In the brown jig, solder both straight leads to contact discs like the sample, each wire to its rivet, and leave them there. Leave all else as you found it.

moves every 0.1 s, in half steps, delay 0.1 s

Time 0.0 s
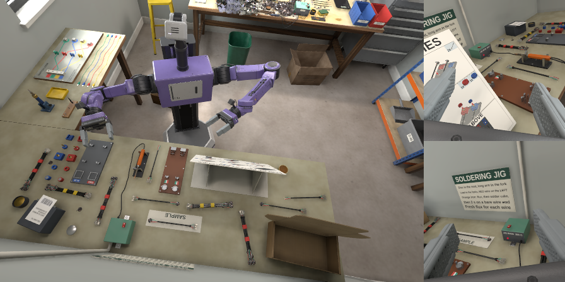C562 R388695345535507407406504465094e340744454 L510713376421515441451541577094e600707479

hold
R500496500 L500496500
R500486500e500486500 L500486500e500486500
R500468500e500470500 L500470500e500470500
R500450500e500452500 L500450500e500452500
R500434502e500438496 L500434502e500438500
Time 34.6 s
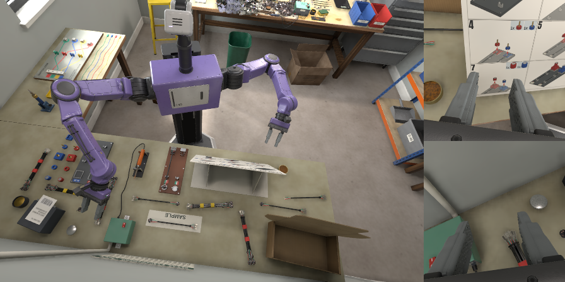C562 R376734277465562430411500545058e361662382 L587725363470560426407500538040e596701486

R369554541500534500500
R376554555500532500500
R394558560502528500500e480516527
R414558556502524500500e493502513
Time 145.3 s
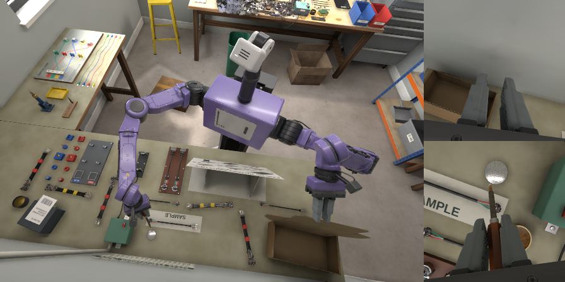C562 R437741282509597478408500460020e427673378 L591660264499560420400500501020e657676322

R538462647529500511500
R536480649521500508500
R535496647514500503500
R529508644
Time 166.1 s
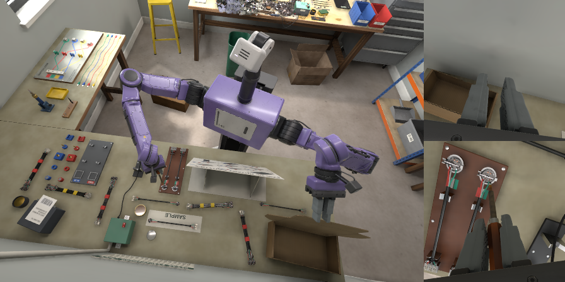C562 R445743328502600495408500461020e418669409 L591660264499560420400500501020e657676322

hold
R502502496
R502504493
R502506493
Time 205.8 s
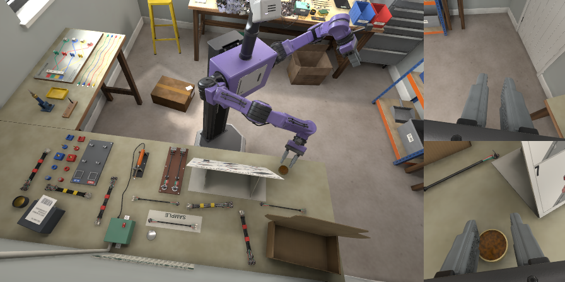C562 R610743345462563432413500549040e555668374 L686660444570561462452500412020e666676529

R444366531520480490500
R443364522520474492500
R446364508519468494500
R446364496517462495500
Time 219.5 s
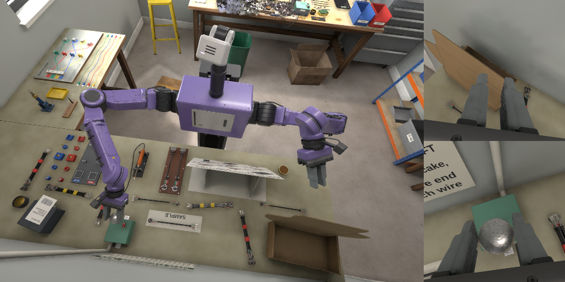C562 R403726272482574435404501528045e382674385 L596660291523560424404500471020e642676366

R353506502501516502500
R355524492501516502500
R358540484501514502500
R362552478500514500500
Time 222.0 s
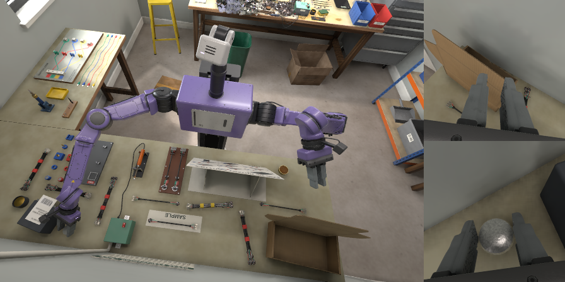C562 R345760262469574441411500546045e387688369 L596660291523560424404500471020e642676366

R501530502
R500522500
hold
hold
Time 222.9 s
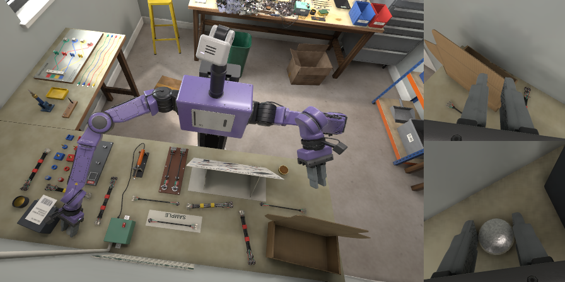C562 R345765262469574441411500546055e388690367 L596660291523560424404500471020e642676366

hold
R502494499
R502482499
R503464501
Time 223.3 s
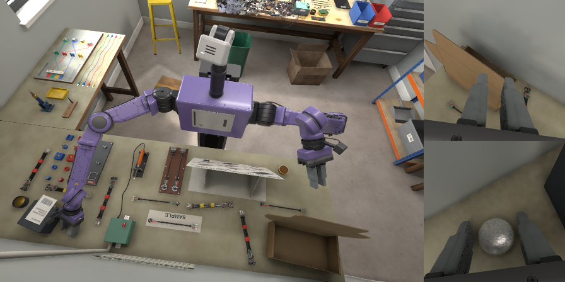C562 R345765262469574441411500546055e388690367 L596660291523560424404500471020e642676366

R503448505500498500500
R509442520498496501500
R518444540496492502500
R531452567495486503495
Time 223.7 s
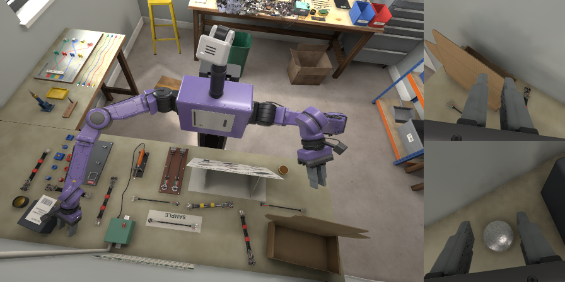C562 R346757264469574440411500545055e385686372 L596660291523561424404500471020e642676366

R545460592493482503500
R556466613490476502495
R567470621490474502500
R571472626488472503495
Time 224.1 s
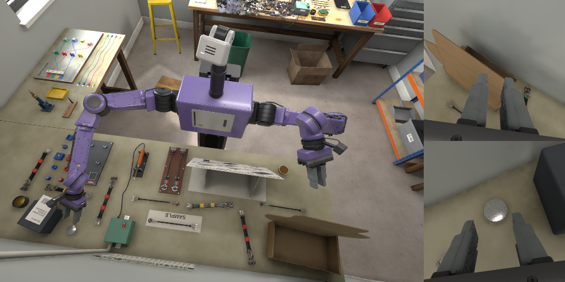C562 R353751279474571434407500536045e379687395 L596660291523561424404500471020e642676366

R573472625488472503500e509584677
R571472626488472503500
R570470627487472501500
R566470628487474501500
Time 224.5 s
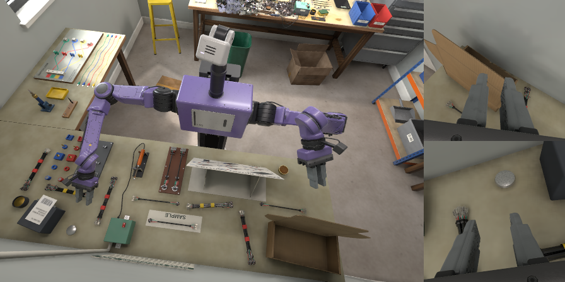C562 R364747298483566427403500522040e381699421 L596660291523561424404500471020e642676366

R565470626487474501500
R561474617490476502500
R551476602492478502500
R540484576494482501500
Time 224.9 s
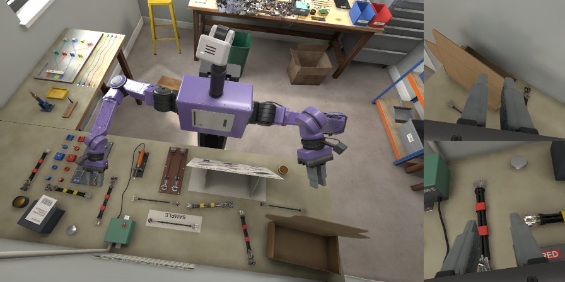C562 R373743316492561422401500510040e392707441 L596660291523560424404500471020e642676366

R524490546
hold
hold
hold
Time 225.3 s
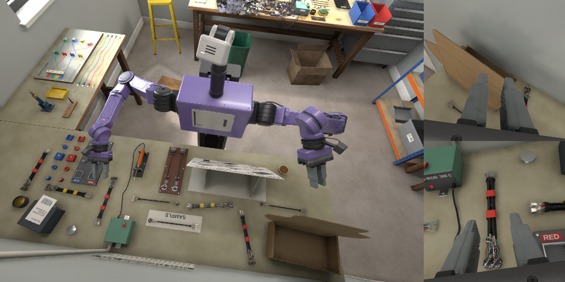C562 R376742321496560420400500505040e396708447 L596660291523560424404500471020e642676366

hold
hold
hold
hold
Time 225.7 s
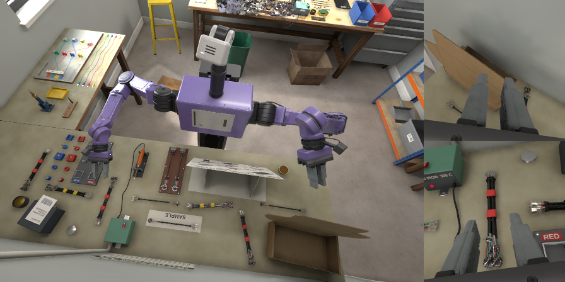C562 R376742321496560420400500505040e397708447 L596660291523560424404500471020e642676366

hold
hold
hold
hold
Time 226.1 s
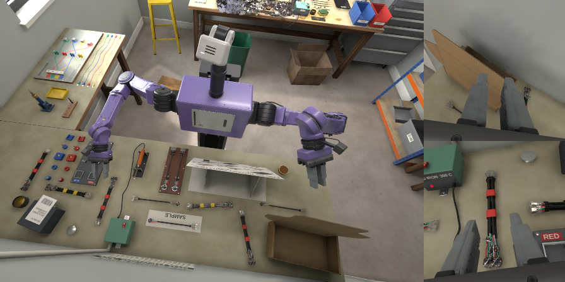C562 R376742321496560420400500505040e396708447 L596660291523560424404500471020e642676366

done
